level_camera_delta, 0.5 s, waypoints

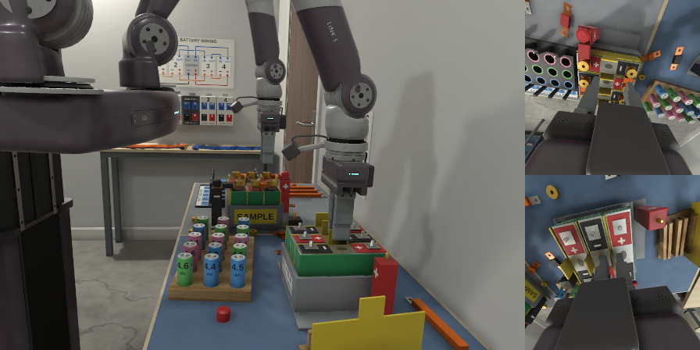R 136 223 603, 0 100 0, 10 0 -100, 16. L 17 170 1000, 0 100 0, 10 0 -99, 46. Base. Camera 349, 1 21 98, 100 -3 0

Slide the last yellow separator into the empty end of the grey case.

R500459425500494500504 L500500500500500500500
